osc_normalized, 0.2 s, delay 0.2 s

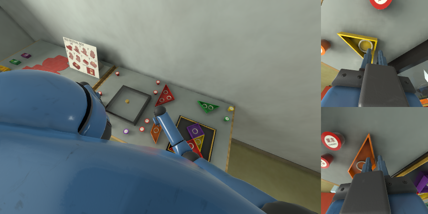R 367 156 35, 0 0 -100, 77 -63 1, 21. L 320 729 34, 0 -1 -100, 60 -80 1, 21. Base. Camera 90 28 850, 45 20 -87, 41 -91 0

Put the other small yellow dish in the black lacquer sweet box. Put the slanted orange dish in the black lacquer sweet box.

[0.001, -0.001, -0.010, 0.005, 0.004, 0.000, 0.99, 0.001, 0.000, -0.006, 0.005, 0.004, 0.000, 1.00, 0.000, 0.000, 0.000]
